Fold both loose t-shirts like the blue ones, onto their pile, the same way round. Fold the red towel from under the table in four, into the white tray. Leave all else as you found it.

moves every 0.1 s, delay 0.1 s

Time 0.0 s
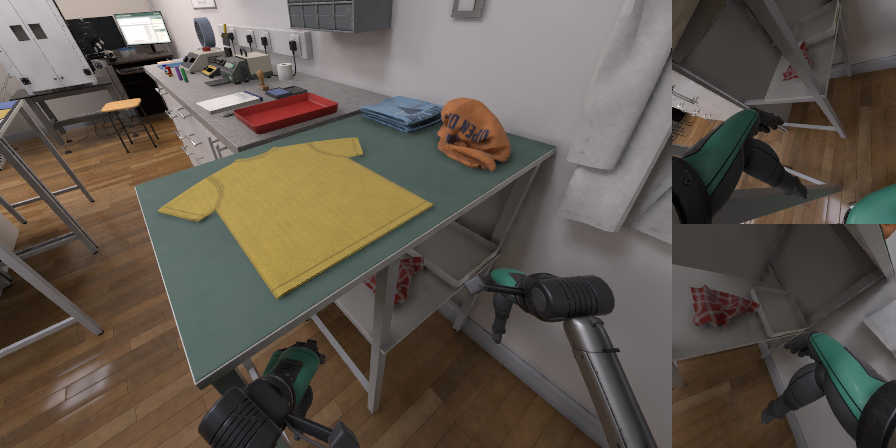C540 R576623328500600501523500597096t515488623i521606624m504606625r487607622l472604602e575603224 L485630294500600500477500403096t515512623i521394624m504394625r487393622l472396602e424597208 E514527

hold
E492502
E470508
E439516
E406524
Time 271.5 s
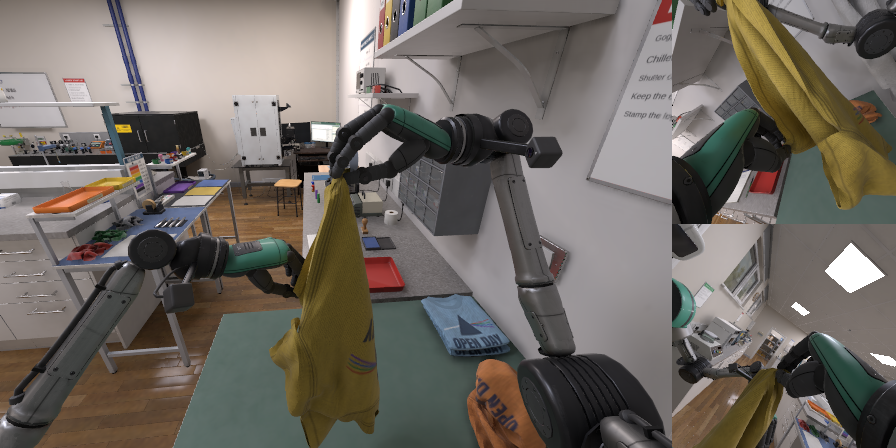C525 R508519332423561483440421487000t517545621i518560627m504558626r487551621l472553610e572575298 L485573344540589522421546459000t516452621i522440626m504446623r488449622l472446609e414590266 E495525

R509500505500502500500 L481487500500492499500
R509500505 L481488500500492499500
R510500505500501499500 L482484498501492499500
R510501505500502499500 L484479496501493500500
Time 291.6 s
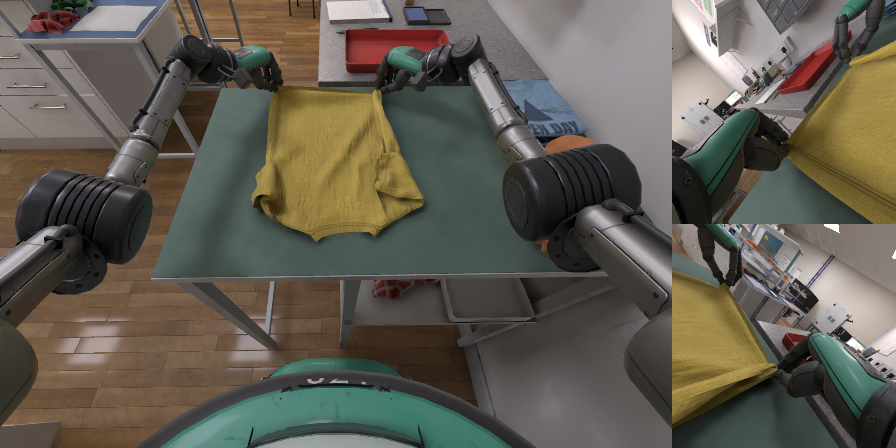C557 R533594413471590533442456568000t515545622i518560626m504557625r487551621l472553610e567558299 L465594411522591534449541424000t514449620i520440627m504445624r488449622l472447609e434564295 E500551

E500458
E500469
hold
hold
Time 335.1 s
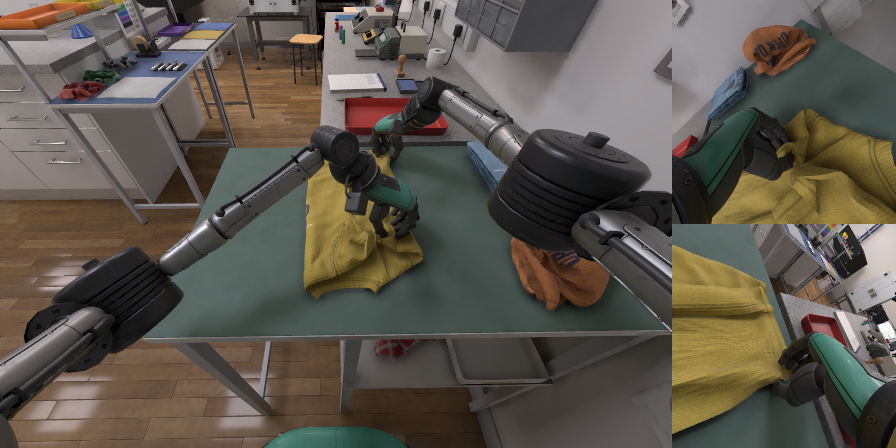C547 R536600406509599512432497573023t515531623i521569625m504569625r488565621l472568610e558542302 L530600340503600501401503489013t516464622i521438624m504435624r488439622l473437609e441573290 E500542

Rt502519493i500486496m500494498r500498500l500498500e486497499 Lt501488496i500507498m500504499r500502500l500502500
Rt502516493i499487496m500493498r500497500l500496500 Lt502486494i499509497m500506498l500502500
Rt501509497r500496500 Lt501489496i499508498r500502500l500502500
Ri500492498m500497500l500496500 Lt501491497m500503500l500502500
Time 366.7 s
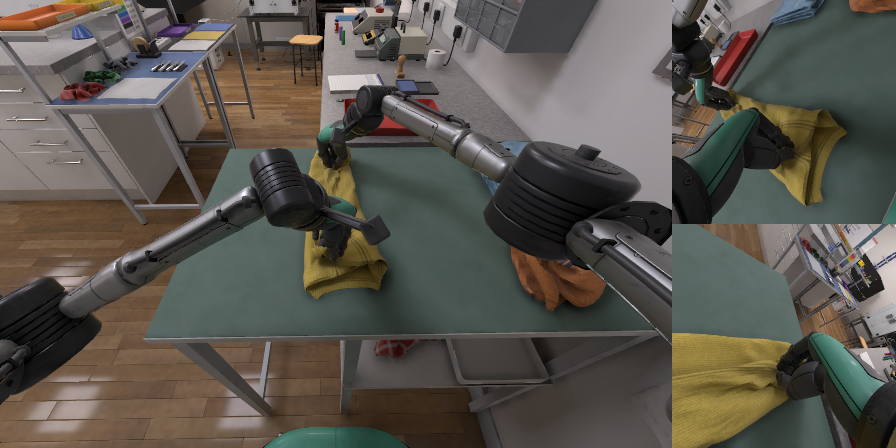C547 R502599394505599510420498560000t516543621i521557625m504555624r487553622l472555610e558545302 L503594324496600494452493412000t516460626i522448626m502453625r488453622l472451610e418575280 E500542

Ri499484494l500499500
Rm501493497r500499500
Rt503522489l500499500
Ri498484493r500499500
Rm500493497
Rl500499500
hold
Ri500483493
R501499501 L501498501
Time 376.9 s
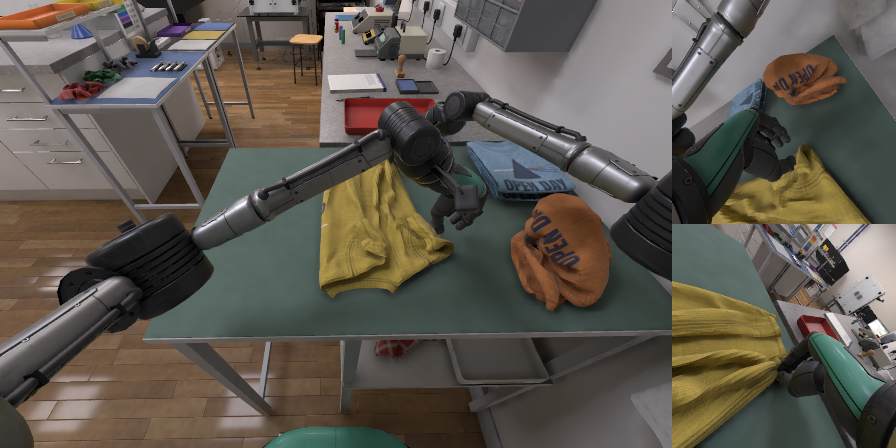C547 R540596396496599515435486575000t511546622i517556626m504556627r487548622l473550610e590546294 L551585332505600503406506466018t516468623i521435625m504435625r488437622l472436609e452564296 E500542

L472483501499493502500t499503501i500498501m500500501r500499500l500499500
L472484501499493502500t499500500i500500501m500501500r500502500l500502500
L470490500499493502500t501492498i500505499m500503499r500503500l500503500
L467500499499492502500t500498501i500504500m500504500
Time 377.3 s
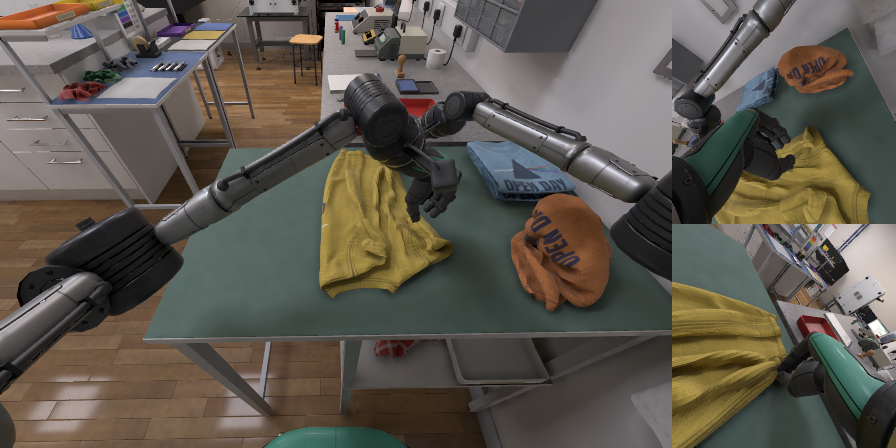C547 R540596396496599515435486575000t511546622i517556626m504556627r487548622l473550610e590546294 L539578333503600502410503456017t515468624i521436626m504437625r488438622l472437609e443562296 E500542

L464505498499492501500t500499501i500505500m500504500r500504500l500504500
L464506497499493501500t499500502i500503501m500504501
L465506497499493502500t500497499i500502499m500501500
L466505497499493502500t501485495i500508497m500504498
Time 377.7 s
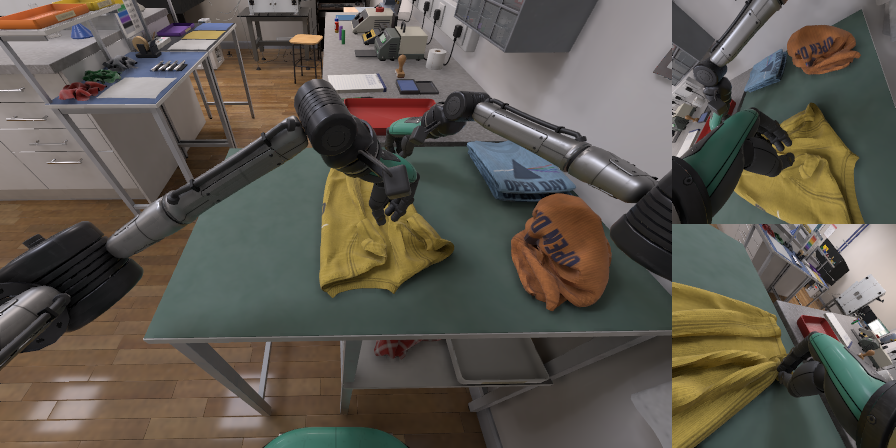C547 R540596396496599515435486575000t511546622i517556626m504556627r487548622l473550610e591546294 L523580332501600501416502446008t515465625i521442626m504442625r488443622l472441609e431565292 E500542

L477503498499495501500t500497499i500502499m500501499
L491501499499498501500t501494498i500504499m500502499
L499500500t501491496i499506498m500503499
Lt501489496
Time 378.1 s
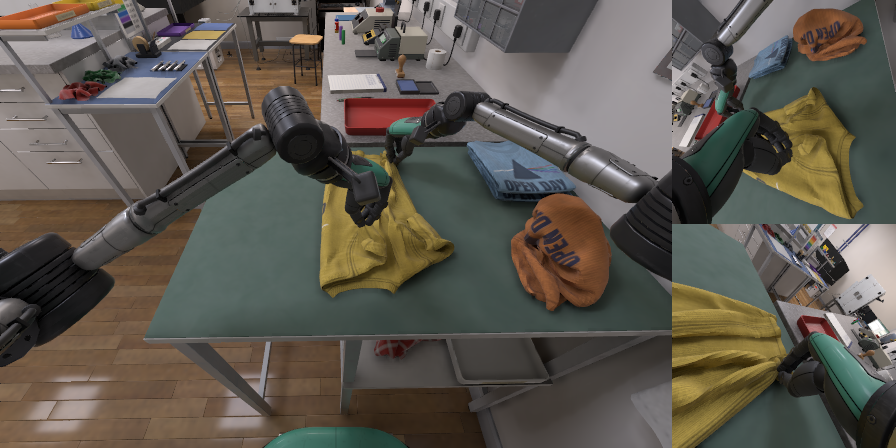C547 R540596396496599515435486575000t511546622i517556626m504556627r487548622l473550610e590546294 L515582331500600500420500441000t515456622i521446624m504445624r488443622l472441609e423566289 E500542

Lt501494498i500504499m500501500
Lt501503501i500500501m500498501
Lt501505502
Lt500507503i500499501m500498502
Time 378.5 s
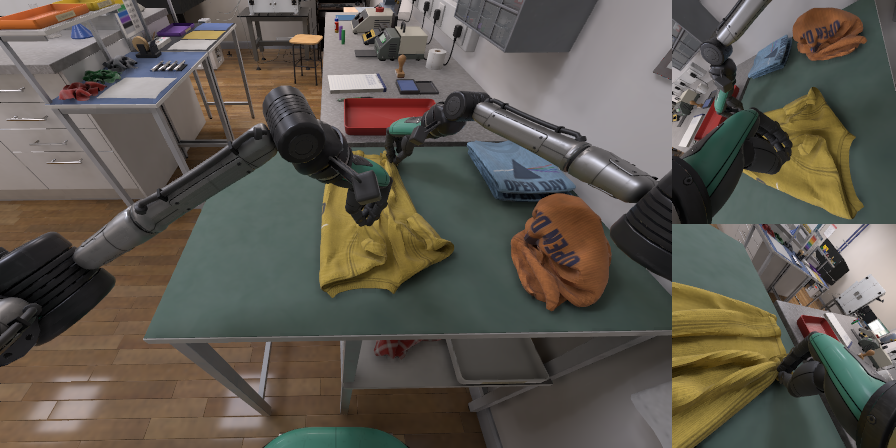C547 R540596396496599515435486575000t511546622i517556626m504556627r487548622l473550610e590546294 L515582331499600500419499441000t515457622i521445625m504445624r488443622l472441609e423566289 E500542

Lm500499501
hold
L500504499
L500513498501500499500
L500520497501500498500
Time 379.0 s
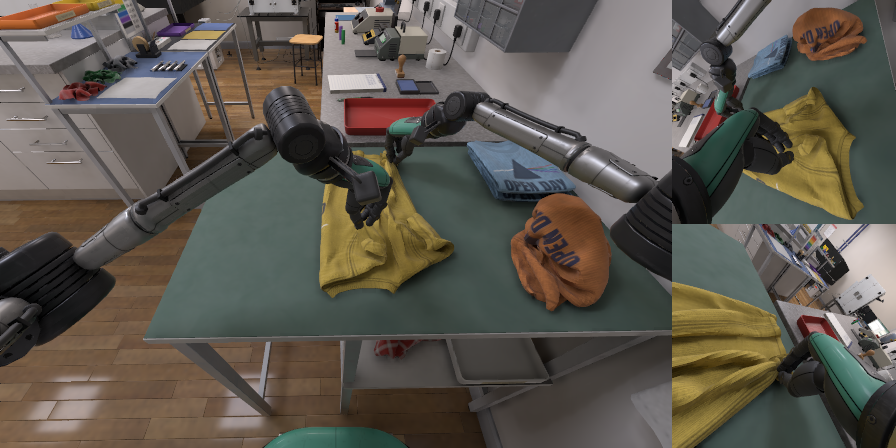C547 R540596396496599515435486575000t511546622i517556626m504556627r487548622l473550610e590546294 L515582331499600500419499441004t515462625i521444626m504444625r488443622l472441609e423566289 E500542

L500523497501500498500
L500521497501500498500
L502516498501500499500
L503513499
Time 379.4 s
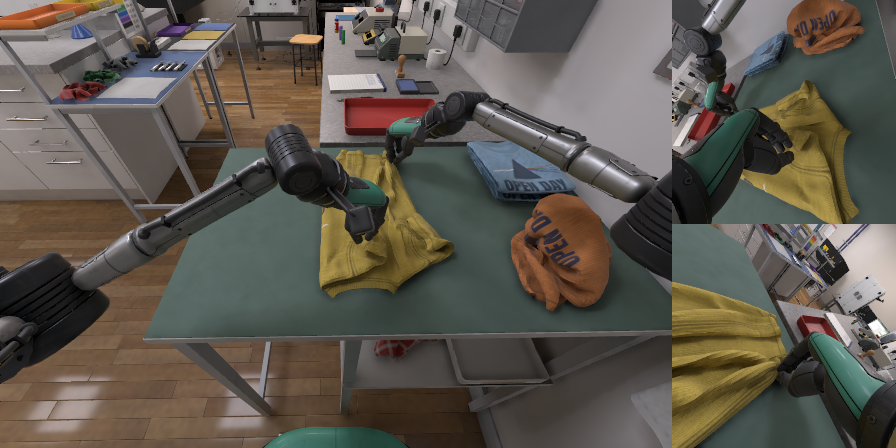C547 R540596396496599515435486575000t511546622i517556626m504556627r487548622l473550610e590546294 L515592330502600502419503441004t515462625i521444626m504444625r488443622l472441609e420571285 E500542

L504513500
L506511500
L508506500
L509503501
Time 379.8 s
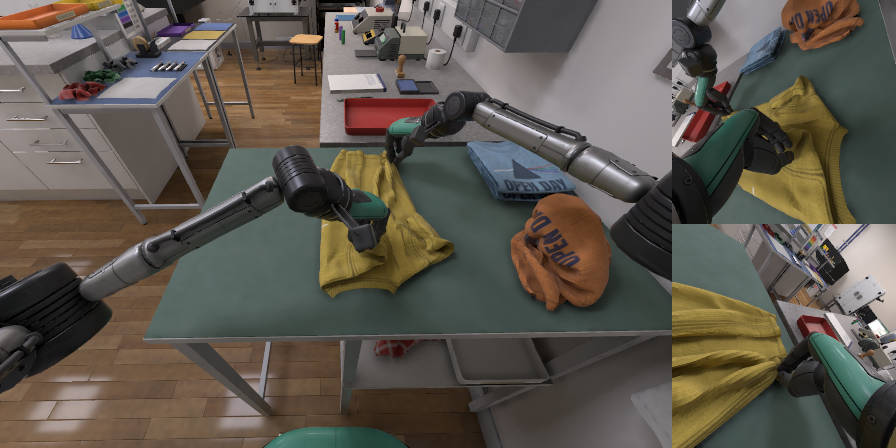C547 R540596396496599515435486575000t511546622i517556626m504556627r487548622l473550610e590546294 L517597330502600502419503441004t515462625i521444626m504444625r488443622l472441609e421573284 E500542

L510502501
L510502501
L510502501
L510501501
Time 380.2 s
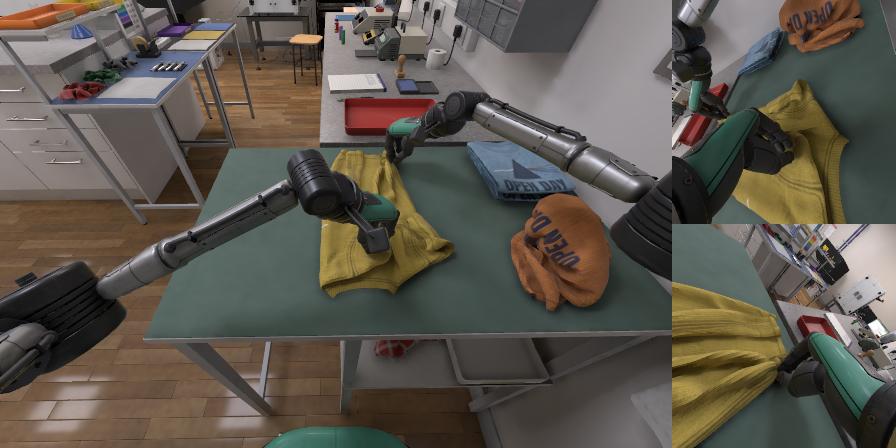C547 R540596396496599515435486575000t511546622i517556626m504556627r487548622l473550610e590546294 L521599330502600502419503441004t515462625i521444626m504444625r488443622l472441609e425574285 E500542

L511501501
L511501501
L512501501
L511501502i500499500
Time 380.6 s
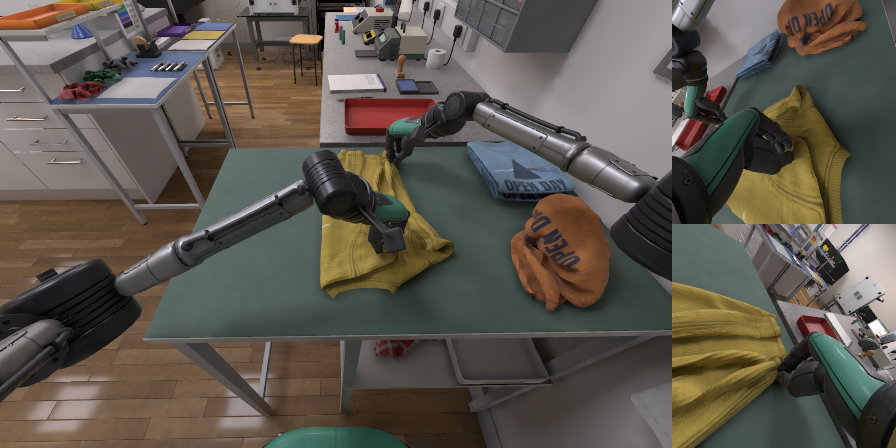C547 R540596396496599515435486575000t511546622i517556626m504556627r487548622l473550610e590546294 L526599331502600502419503441003t515463625i521444626m504444625r488443622l472441609e429574286 E500542

L511500501m500499501
L509496502
L504488504
L499482505e500489507
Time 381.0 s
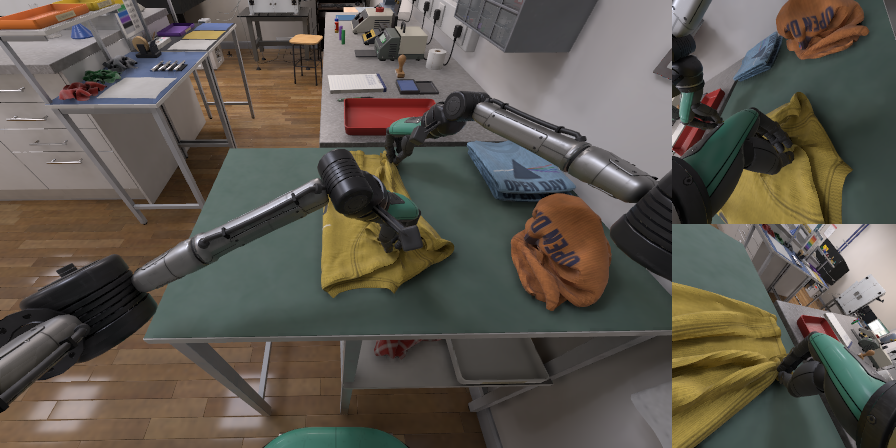C547 R540596396496599515435486575000t511546622i517556626m504556627r487548622l473550610e590546294 L531599332502600502419503441004t515463625i521444626m504444625r488443622l472441609e434574288 E500542

L498480505
L498483504
L499491501
hold
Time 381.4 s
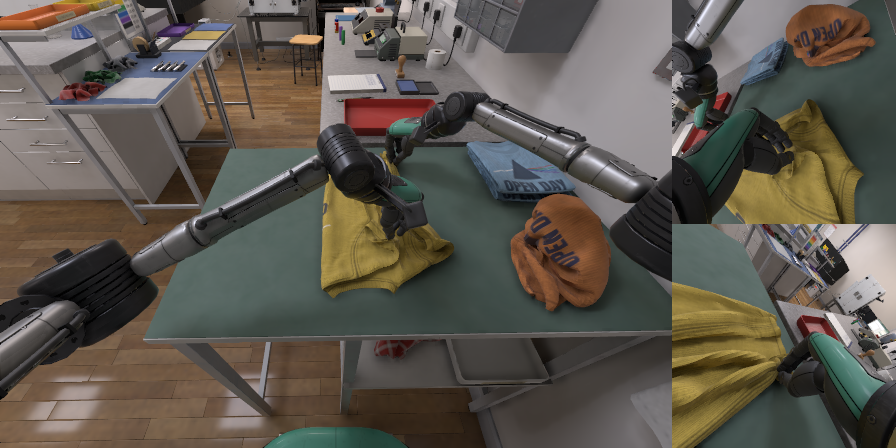C547 R540596396496599515435486575000t511546622i517556626m504556627r487548622l473550610e590546295 L530591334502600502419503441004t515463625i521443626m504443626r488443622l472441609e434569291 E500542

hold
hold
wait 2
L490495519500497500500t500502500i500498500m500498500r500498500l500498500
L480490537500494499500t500503500i500497500m500497500r500497500l500497500
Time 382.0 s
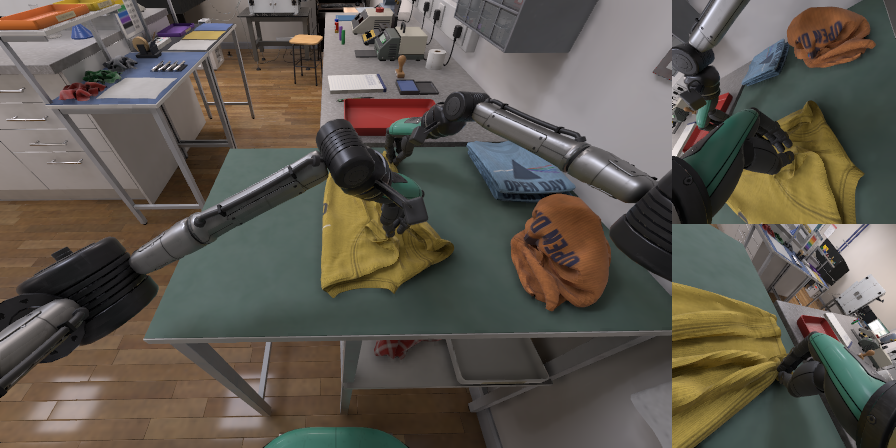C547 R540596396496599515435486575000t511546622i517556626m504556627r487548622l473550610e590546295 L530590335502600502420503441004t515463625i521443626m504443626r488443622l472441609e434569291 E500542

L476488543500493499500
L476489544501493500500
L476488543501493500500
L478490542501493499500
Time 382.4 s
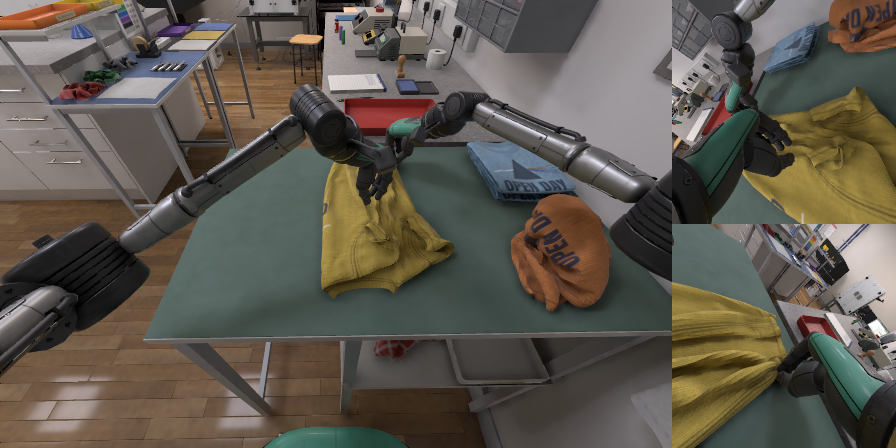C547 R540596396496599515435486575000t511546622i517556626m504556627r487548622l473550610e590546294 L519586354503600503426504432010t515465625i521441626m504440626r488440622l472438609e432565293 E500542

L482498540501494499500
L487506538501495500500
L489511538501496501500
L490511538501496500500
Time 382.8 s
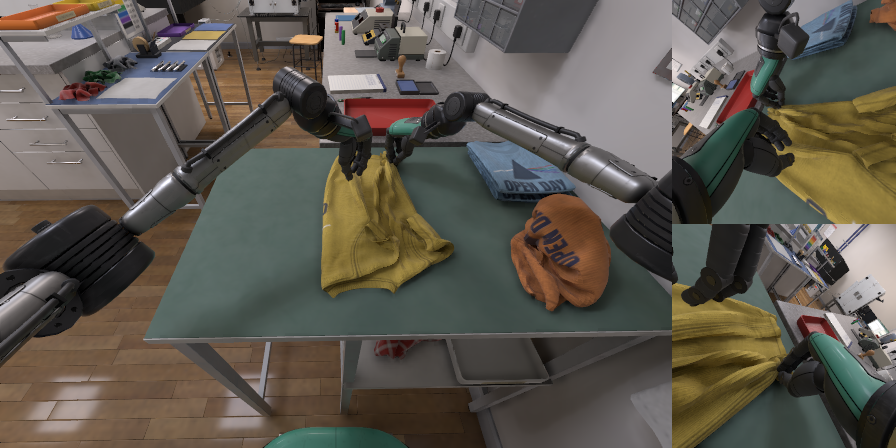C547 R540596396496599515435486575000t511546622i517556626m504556627r487548622l473550610e590546294 L512586371503600503432504426010t515466625i521440626m504440626r488440622l472438609e435561295 E500542

L490511537501495500500
L491512535501495500500
L495513522
L498513509
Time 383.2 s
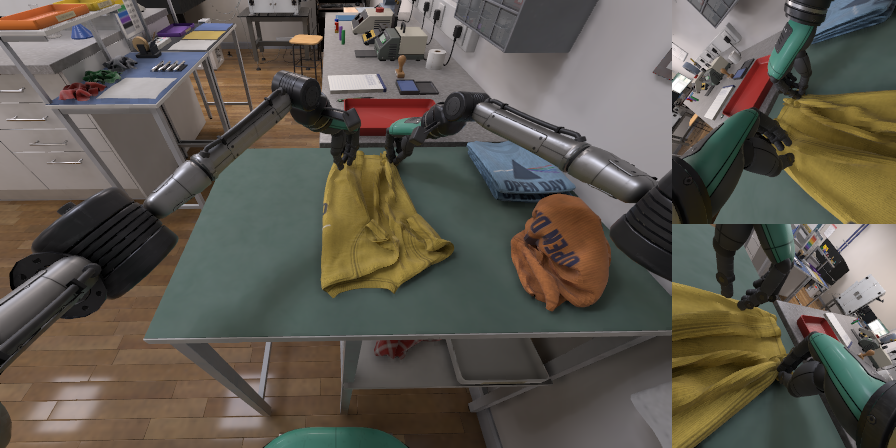C547 R540596396496599515435486575000t511546622i517556626m504556627r487548622l473550610e590546294 L507591387503600503437504422010t515466625i521440626m504440626r488440622l472438609e442557298 E500542

L500514503
L500513502
L500511501
L501509500
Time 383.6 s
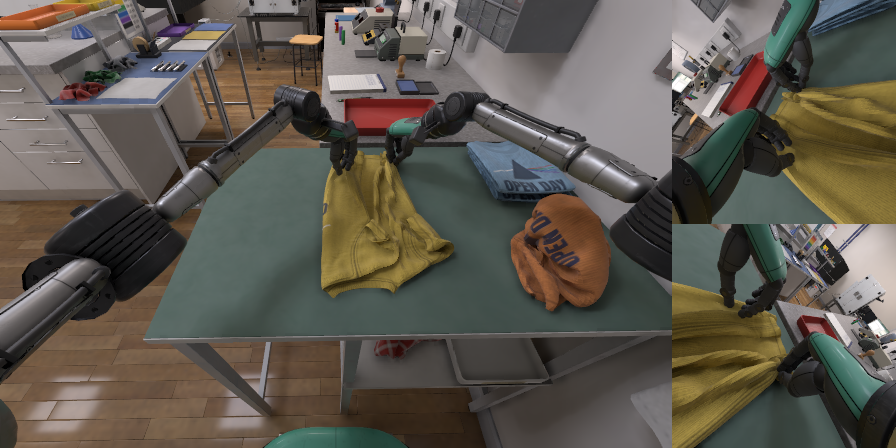C547 R540596396496599515435486575000t511546622i517556626m504556627r487548622l473550610e590546295 L507597388503600504437505422010t515466625i521440626m504440626r488440622l472438609e445558298 E500542

L501507500
L500506499
L500504499
hold
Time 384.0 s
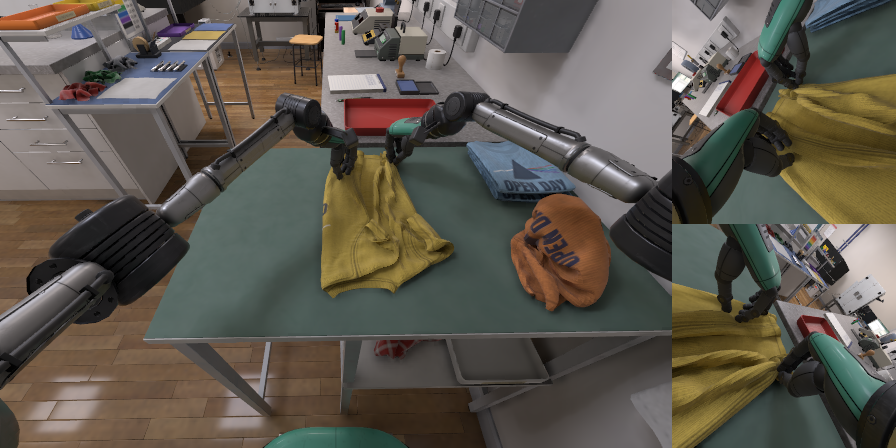C547 R540596396496599515435486575000t511546622i517556626m504556627r487548622l473550610e590546295 L507600388503600504437505422010t515465625i521441625m504440626r488440622l472438609e445559297 E500542

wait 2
R503500500
R506501500
R508501500
R509501500
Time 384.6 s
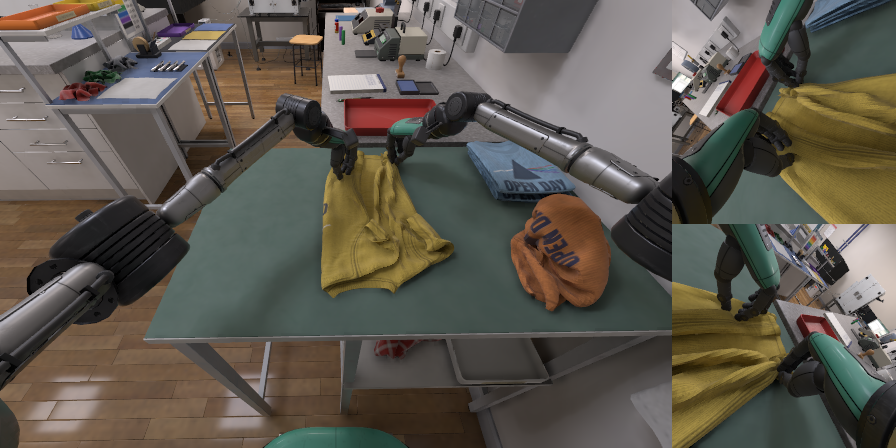C547 R541596396496599515435486575000t511546622i517556626m504556627r487548622l473550610e591546294 L507600388503600504437505422010t515465625i521441625m504440626r488440622l472438609e445560298 E500542

R509502500 Li501499500
R508502500
R507501501
R507500501 Lt501501499i500499500
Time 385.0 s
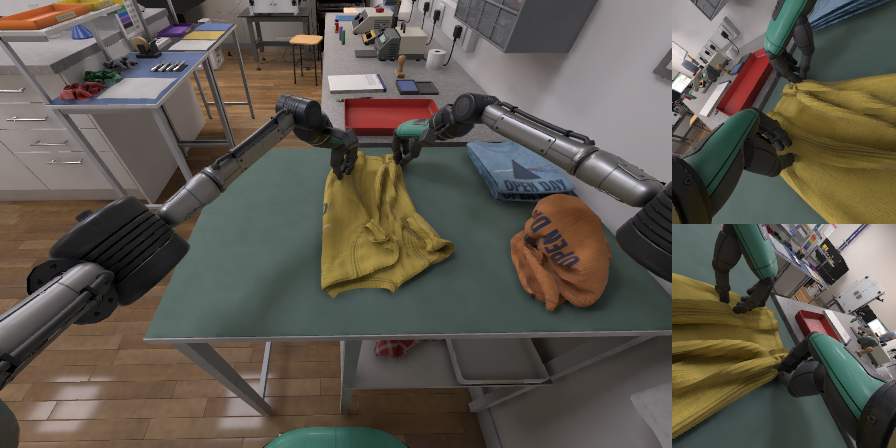C547 R545597396496599515435486575000t511546622i517556626m504556627r487548622l473550610e592547293 L507600388503600504437505422010t515465625i522441625m504440626r488440622l472438609e445560297 E500542

R507500500
R507501500
R507501500
R507500500 Lt500499500m500502499r500505500l500504500
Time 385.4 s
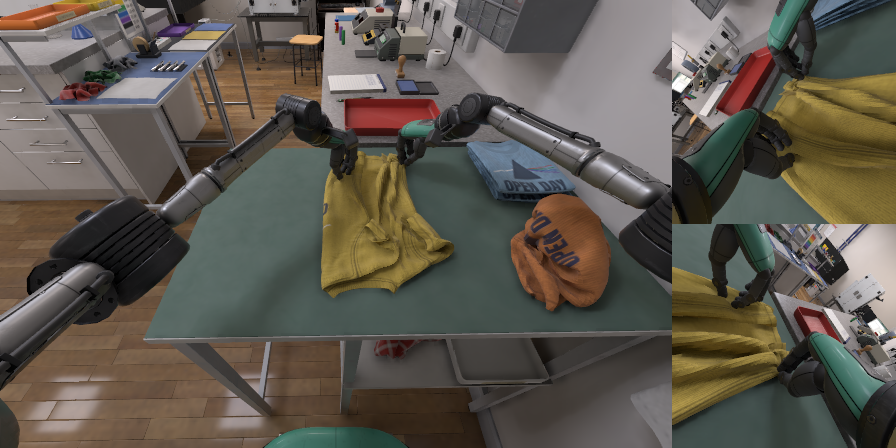C547 R548598396496599515435486575000t511546622i517556626m504556627r487548622l473550610e593547293 L507600388503600504437505422010t515466624i521441625m504440626r488440622l472438609e445560297 E500542

R505500500 Lt500494499i499503499m500503499r500506500l500505500
Lt501491498i499504499m500503499
hold
Lt500497499r500501500l500502500
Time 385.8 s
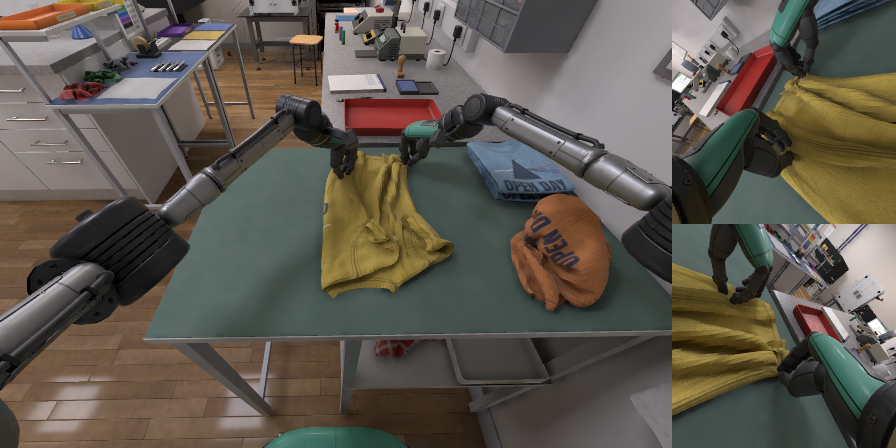C547 R549598396496599515435486575000t511546622i517556626m504556627r487548622l473550610e593547293 L507600388503600504437505422004t516461623i521442624m504443625r488445622l472443609e445560297 E500542

Lt500501500m500501500r500501500
Lt499503501i500501500
R502500500 Lt499504501i500499500m500500501
R504500500 Lt500504501
R506500500e503496499 Lt500503501r500501500l500501500
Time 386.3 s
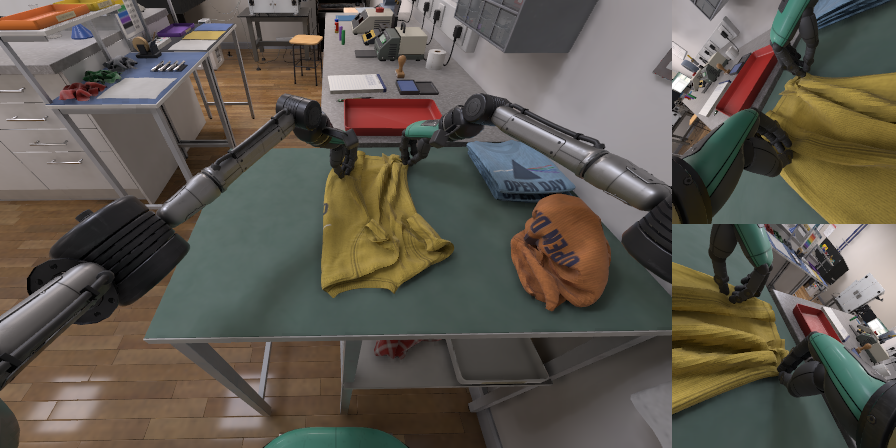C547 R550598396496599515435486575000t511546622i517556626m504556627r487548622l473550610e594547293 L507600388503600504437505422003t515461623i521443624m504444625r488447622l472445609e445560297 E500542

R507500500 Lt500503501i500500501
R507499500
R507500500
R508500500
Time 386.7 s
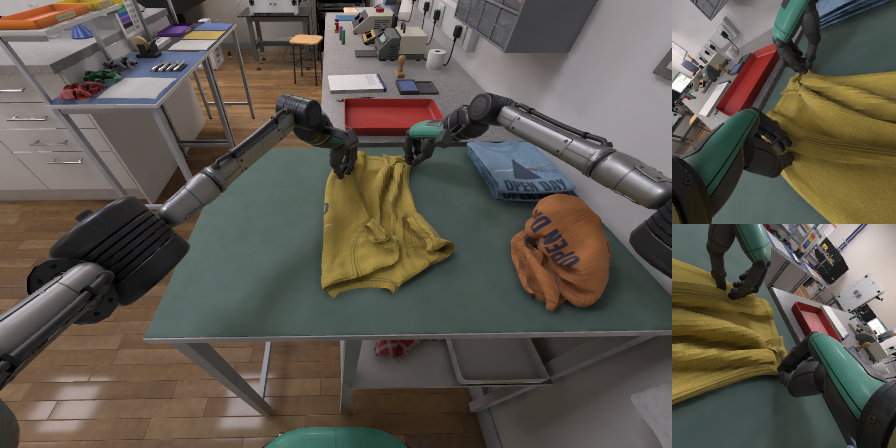C547 R552598396496599515435486575000t511546622i517556626m504556627r487548622l473550610e595546292 L507600388503600504437505422006t515464623i521442625m504444626r488448622l472446609e445560298 E500542

R508500500
R507500500
R505500500
hold
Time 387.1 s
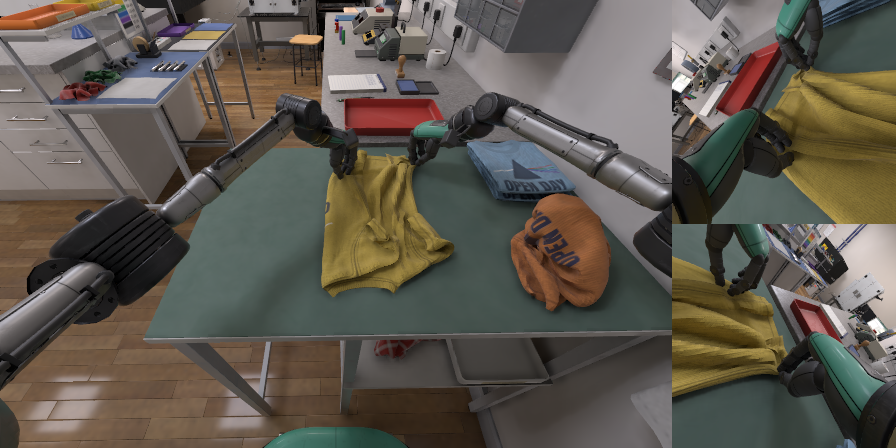C547 R555598396496599515435486575000t511546622i517556626m504556627r487548622l473550610e595547292 L507600388503600504437505422007t515464624i521441626m504444626r488448622l472446609e445559298 E500542

hold
hold
R498499499 L499485499
R495498499 L501471495t500501501i500500499m500499500r500498500l500498500e492489504
R495498499 L509470482500505500500t500506501i500495500m500494500r500492500l499493501
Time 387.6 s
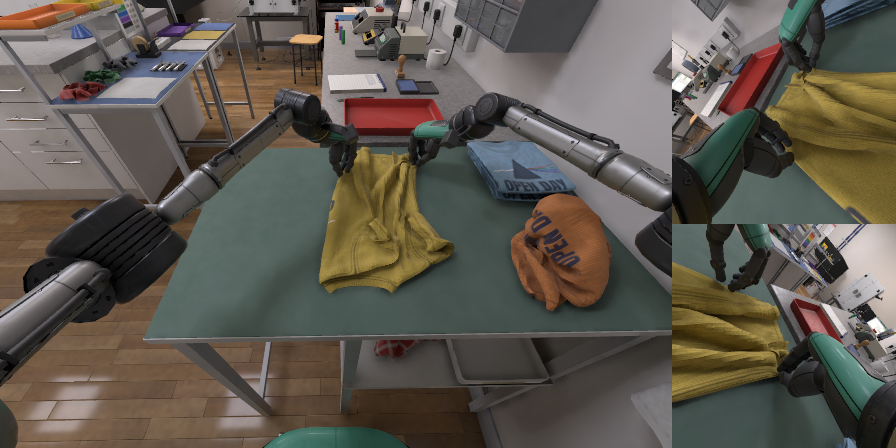C547 R554598396496599515435486575000t511546622i517556626m504556627r487548622l473550610e596547291 L507595388503600504438505422007t515464624i521442625m504444626r488448622l472446609e445559298 E500542

L516478468499509501500t500509501i500491500m500490500r500490500l500486500
L520482461499511501500t500508500m500491500r500487500
L521482461499512501500
L521483461499512500500l501497500
